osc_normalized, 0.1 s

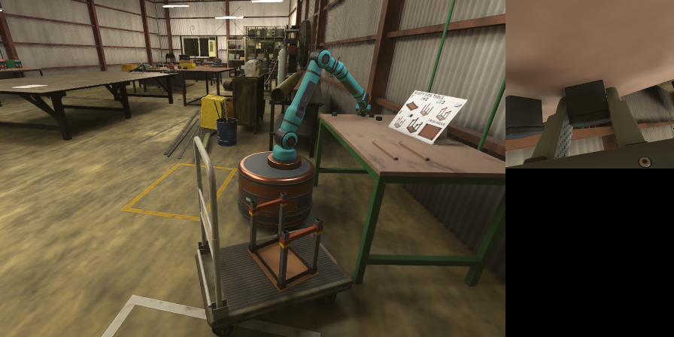R 778 434 739, 37 64 -67, -87 50 0, 33. Base. Camera -163 -1858 1214, -1 91 -40, 100 1 1

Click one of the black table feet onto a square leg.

[0.001, 0.000, 0.062, 0.000, 0.000, 0.000, 1.00, 0.000, 0.000, 0.000]
